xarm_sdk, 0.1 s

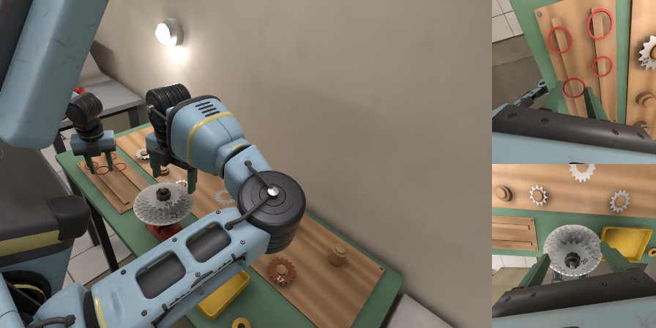R 423 -3 172, -1 1 -100, 29 -96 -1, 95. L 360 302 48, 1 -1 -100, 90 -44 1, 41. Base. Camera 139 -455 652, 61 49 -62, 69 -72 10
right.set_servo_cartesian([422.9, -3.4, 172.3, -179.3, 0.7, 16.9])
right.set_gripper_position(733)
left.set_servo_cartesian([359.9, 301.9, 48.5, 179.4, 0.6, 63.7])
left.set_gripper_position(318)
base.move(0.0, 0.0, 0.0)

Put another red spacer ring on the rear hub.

right.set_servo_cartesian([466.7, -6.0, 149.3, -179.9, 0.3, 8.4])
right.set_gripper_position(671)
left.set_servo_cartesian([365.3, 260.5, 76.4, 179.6, 0.1, 60.7])
left.set_gripper_position(217)
base.move(0.0, -0.1, 0.0)
